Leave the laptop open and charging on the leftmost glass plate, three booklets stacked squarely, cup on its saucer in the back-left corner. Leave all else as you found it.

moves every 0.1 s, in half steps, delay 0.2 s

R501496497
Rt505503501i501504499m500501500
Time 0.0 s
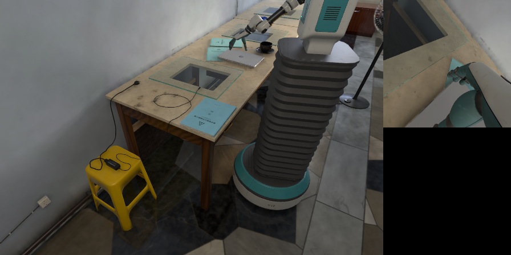C540 R581667677500600500402500519096t515488623i521606624m504606625r487607622l472604602e670574662

Rt529521502i504516492m500511498r499504499
Rt553554491i508527484m501527492r497517493l495505497
Rt550582470i511532476m501539482r493530484l489509493
Rt528575464i509527475m502538475r491532477l485515486
Rt503549473m501524480r493523480l486515484
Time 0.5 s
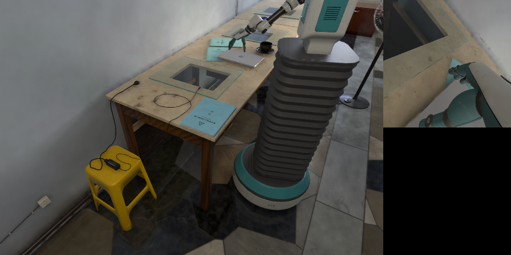C540 R581668677500600500402500519089t557520622i527624615m504625621r486617618l469607601e670574662

Rt495524484i503509489r496513486l489510487
Rt495510493l493506492
Rt497505497i501502497m500498502r500499501
R491488523506504506500i499491509m500487514r501488513l501493506
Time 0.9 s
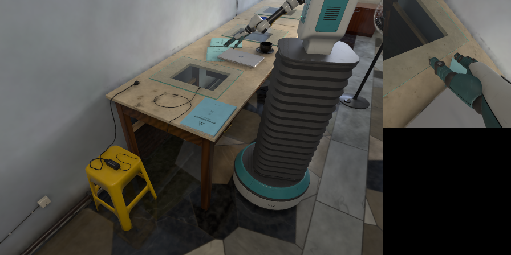C540 R581667677500600500402500519051t572583589i533643598m506656599r477646596l454621587e670574662

R478474559515510512500m500487514l502492508
R467466587521516518500i499493506m500485514r501487512l502490509
R464466596522520519500i499495504m500482513r502483512l504484511
R460472594522524519500i499495503m500481511r503481512l504485510
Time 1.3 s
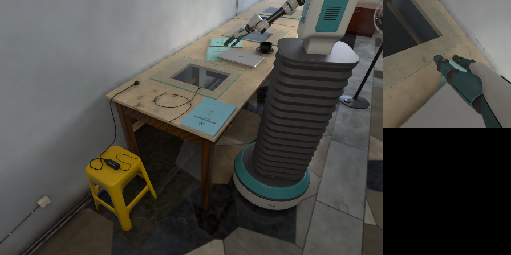C540 R578666682496600504403495522038t569588586i533635606m506647609r478639604l453616591e672577661

R457478586519526519500i499495503m500490506r502490506l503490506
R449488572515526516500i499494503m500494503r501493503l501496502
R439498553510522515500i499493502r500497501
R422502526505518511500i501508493m500500499r500499501
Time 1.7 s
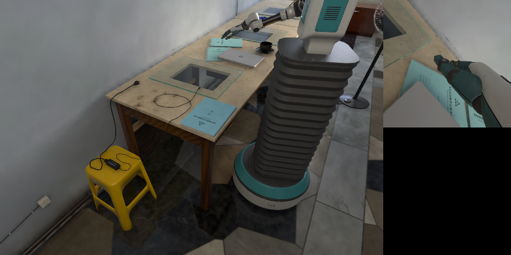C540 R570660702485597519409479535023t569588586i531625614m505626623r481619617l457600602e671595655

R407500502503512508500t499501500i501507494m500497501r501495503l501497501
R397488480502506506500t498501500i500496501m500492503r501491504l502495502
R395476465500500504500m500489505r501490503l502494503
R397466454500496504500t500499500i499491505m500502500r499503498l499502499
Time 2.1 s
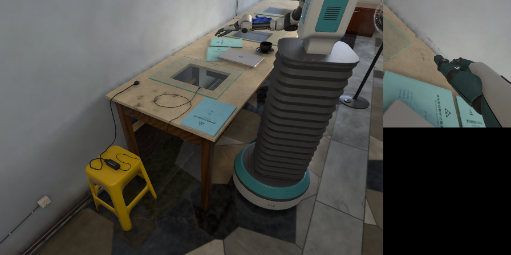C540 R556660709480595525416471545023t569588586i532627612m505625623r481617619l457598602e654613645

R401464449498494504500m500506498r499507497
R404464445496492505500
R407464443495492503500
R411464441494492502500
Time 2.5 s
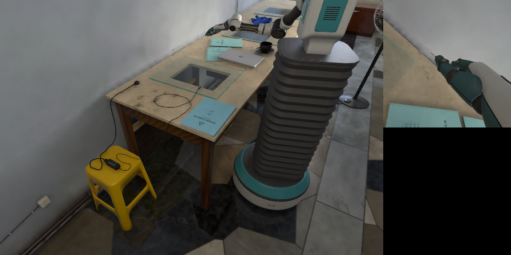C540 R532655700477595523416469544017t568588586i531617617m505623625r481615619l457598603e629620635

R411464438494490502500
R413464434494490502500
R415464433494488502500
R419464431494488502500
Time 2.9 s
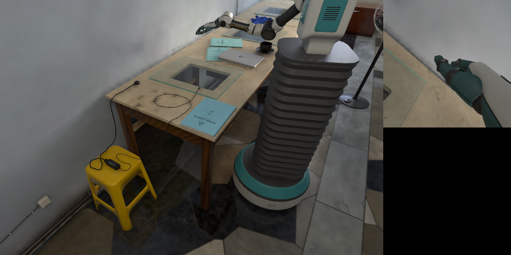C540 R516649690475595518414470540017t568588586i531617617m505624624r481616619l457598602e616619629

R419462428496486500500
R423464426497486499500
R422462421497486499500
R426464419498484501500
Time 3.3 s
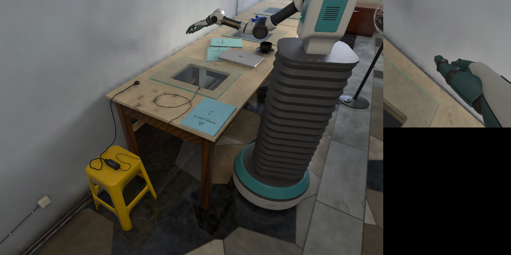C540 R499643676473596512411471534017t568588586i531617617m505624624r481616619l457598602e601614621

R429464417498484501500
R448472436499488503500
R476482466501494502500
hold
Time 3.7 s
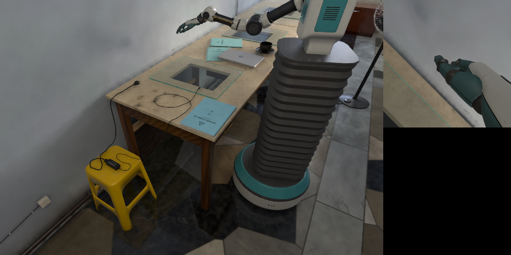C540 R483637660472596507407471525017t568588586i531617617m505624624r481616619l457598602e589605613

R504496500
hold
hold
hold
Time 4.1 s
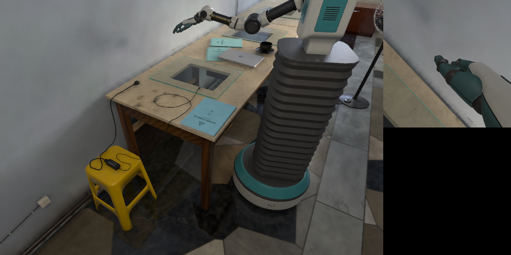C540 R480635656472596507407471522017t568588586i531617617m505624624r481616619l457598602e586604611

R501494494
R503492493
hold
hold
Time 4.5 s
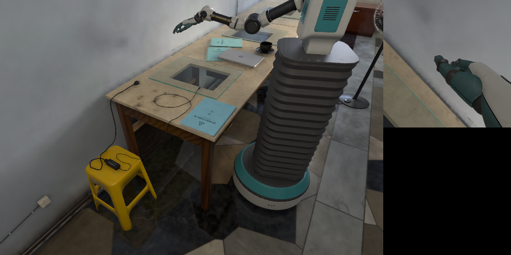C540 R480635656472596507407471522017t568588586i531617617m505624624r481616619l457598602e586604611

hold
B499499498
B493496489
B484490475
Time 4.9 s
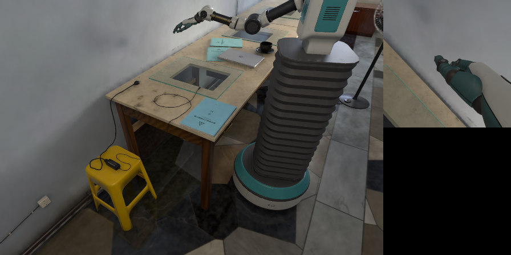C540 R480635656472596507407471522017t568588586i531617617m505624624r481616619l457598602e587604611

B474485460
B466481448
B461479441
R505494497 B459477437
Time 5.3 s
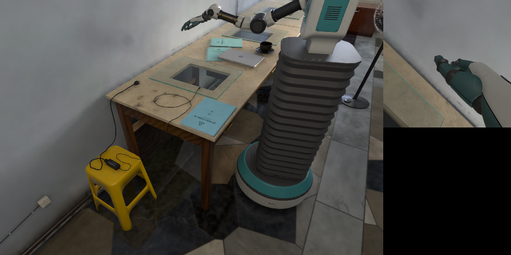C540 R503635676473596510410471532017t568588586i531617617m505624624r481616619l457598602e606605620

B459477437
B462479441
B469483451
B476486462
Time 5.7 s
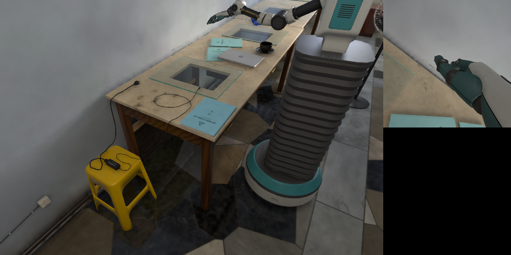C540 R545634702474596514416471546017t568588586i531617617m505624624r481616619l457598602e632604629

B485491476
hold
hold
hold
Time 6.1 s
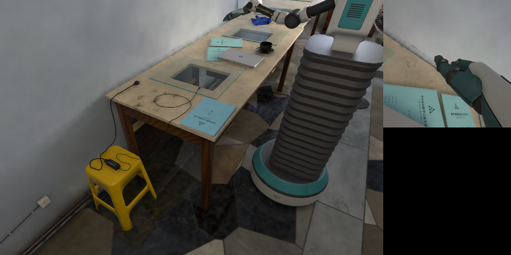C540 R571634713475595517421470554017t568588586i531617617m505624624r481616619l457598602e653604634

hold
hold
hold
hold
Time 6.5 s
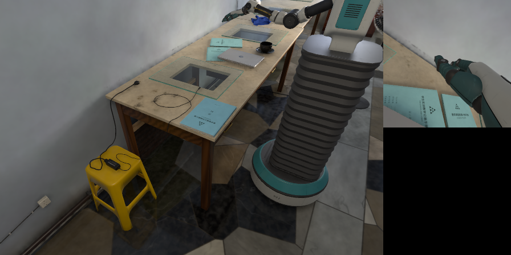C540 R569635713476596516421471554017t568588586i531617617m505624624r481616619l457598602e653604634

hold
hold
hold
hold
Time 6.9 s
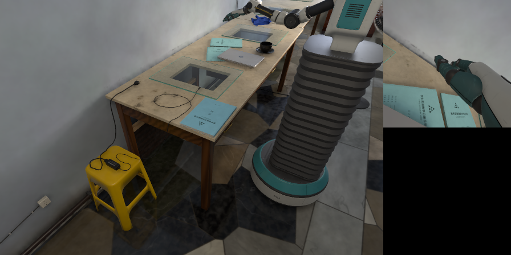C540 R570635714476596517421471554017t568588586i531617617m505624624r481616619l457598602e654604634

R502496496
R503502498e501504502
R502514496e499514503
R501528497e499528503
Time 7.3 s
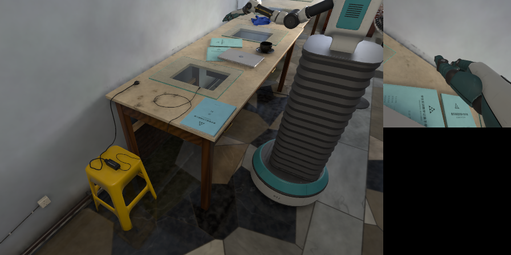C540 R570635713476596517421471554017t568588586i531617617m505624624r481616619l457598602e654604634

R500538496e499540503
R501546497e499546503
R501548497e499548503
R501546497e499548503
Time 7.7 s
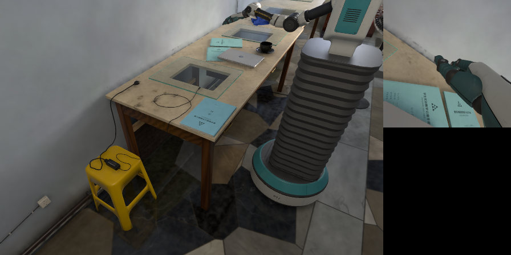C540 R570642713476596516421471554017t568588586i531617617m505624624r481616619l457598602e654609634

R502544496e499548503
R502536496e499546503
R501536497e498544504
R501536497500500500500e498544504
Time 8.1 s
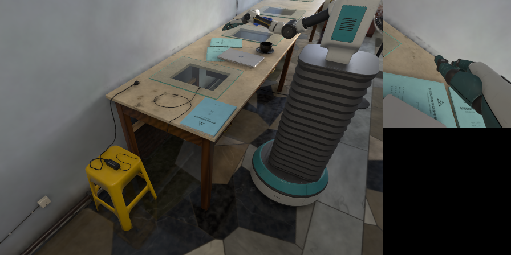C540 R570653713476596516421471554017t568588586i531617617m505624624r481616619l457598602e654622634

R501538497e498546504
R501538497e498548504
R501538497e498550504
R501540497e500552504
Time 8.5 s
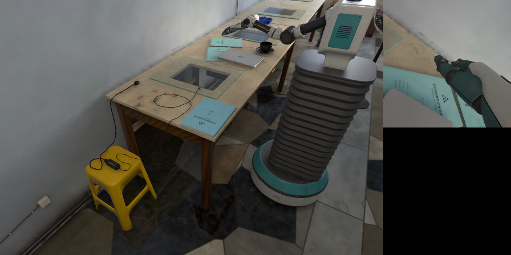C540 R570661713476596516421471554017t568588586i531617617m505624624r481616619l457598602e654629634

R501540497e499552506
R501540497e500552504
R502540496e500552504
R502538496e499550506
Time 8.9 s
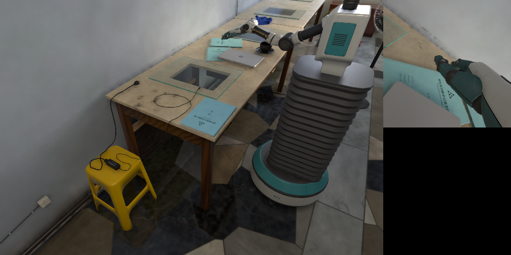C540 R570670713476596516421471554017t568588586i531617617m505624624r481616619l457598602e654640634

R501538497e499550506
R501536497e499552506
R501536497e499552506
R501534497e499552506
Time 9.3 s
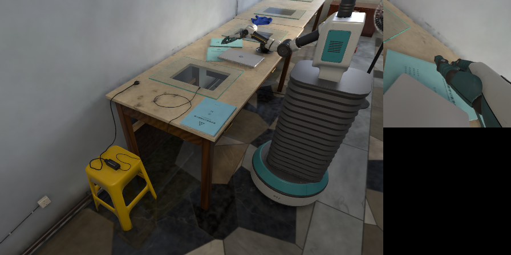C540 R570680713476596516421471554017t568588586i531617617m505624624r481616619l457598602e654653635

R501528497e498552508
R502516499e498544508
R502502499e499524506
hold
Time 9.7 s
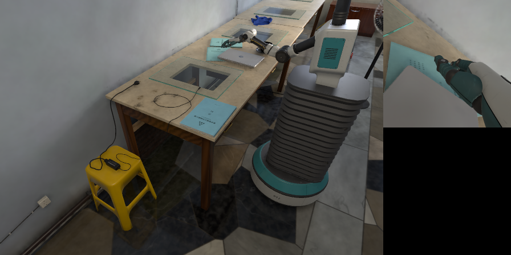C540 R570686713476596516421471554017t568588586i531617617m505624624r481616619l457598602e654664636

hold
hold
hold
hold
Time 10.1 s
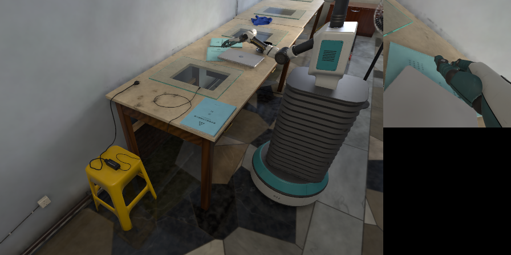C540 R570685714476596517421471554017t568588586i531617617m505624624r481616619l457598602e654665636

R490516514
R481530526
R483526522
hold
